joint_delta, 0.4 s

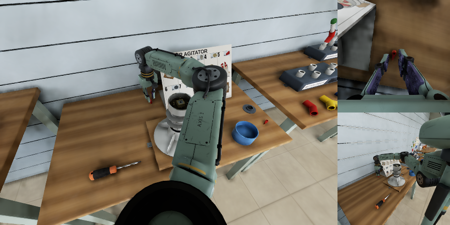R joints 23 98 -103 71 102 -81 12, 842 128 50, 0 0 -100, -56 83 0, 24. Torso joints 601. Base. Head 2 49. Camera 234 3 608, 66 2 -75, 3 -100 0

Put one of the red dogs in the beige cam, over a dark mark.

R502481494504484513499500 B500500500
